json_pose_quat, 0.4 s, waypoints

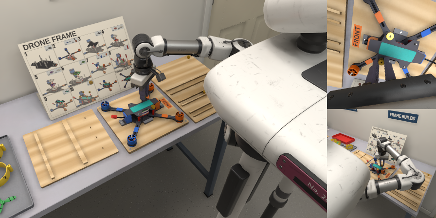R 661 81 74, 0 0 -100, -50 87 0, 15. Base. Camera -48 486 800, 58 -41 -70, -56 -83 2
{"arm": {"position": [0.661, 0.081, 0.074], "rotation": [0.002, -0.259, 0.966, 0.000], "gripper": 0.015}, "base": [0.000, 0.000, 0.000]}

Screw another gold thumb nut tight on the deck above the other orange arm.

{"arm": {"rotation": [0.003, 0.221, 0.975, 0.000], "gripper": 0.008}, "base": [-0.001, 0.000, 0.000]}
